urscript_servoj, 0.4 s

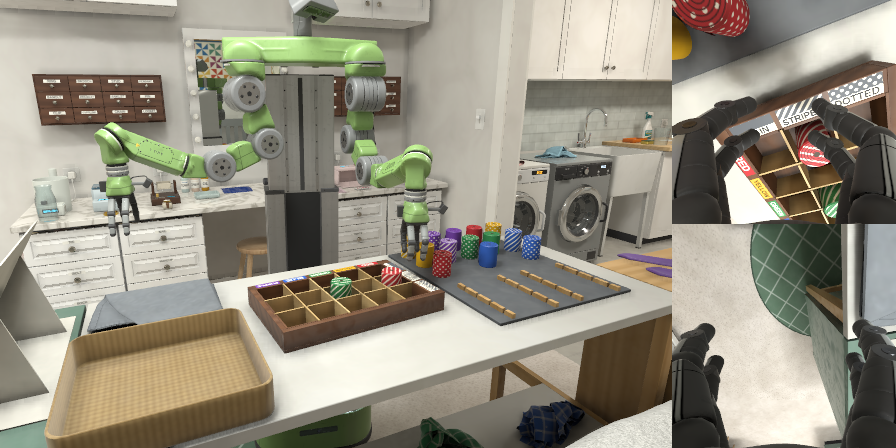R joints 74 -22 78 59 113 155 39, 178 -558 176, 0 0 -100, 100 1 0, 126, tips 18 -74 147, 18 74 147, -18 74 147, -18 -74 147. L joints 7 -25 70 63 126 140 -69, 442 253 114, 0 0 -100, 99 -15 0, 51, tips 19 34 146, 18 -34 146, -18 -33 147, -18 34 147. Torso joints 759. Base. Camera 1569 -197 535, -94 19 -27, 20 98 -1
servoj([1.2843, -0.3814, 1.3575, 1.0238, 1.9771, 2.7088, 0.6830]) # right
rq_move(0) # right
set_thumb([0.018, -0.074, 0.147]) # right
set_index([0.018, 0.074, 0.147]) # right
set_middle([-0.018, 0.074, 0.147]) # right
set_ring([-0.018, -0.074, 0.147]) # right
servoj([0.1157, -0.4300, 1.2218, 1.1000, 2.1904, 2.4404, -1.2075]) # left
rq_move(151) # left
set_thumb([0.019, 0.034, 0.146]) # left
set_index([0.018, -0.034, 0.146]) # left
set_middle([-0.018, -0.033, 0.147]) # left
set_ring([-0.018, 0.034, 0.147]) # left
set_torso([0.759])
set_base([0.000, 0.000, 0.0000])

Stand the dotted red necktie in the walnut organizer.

servoj([1.2837, -0.3689, 1.3217, 1.0513, 1.9665, 2.7204, 0.6731]) # right
servoj([0.2687, -0.5397, 1.3317, 1.0633, 2.2384, 2.3724, -1.6007]) # left
set_torso([0.762])
set_base([0.000, 0.000, -0.0001])
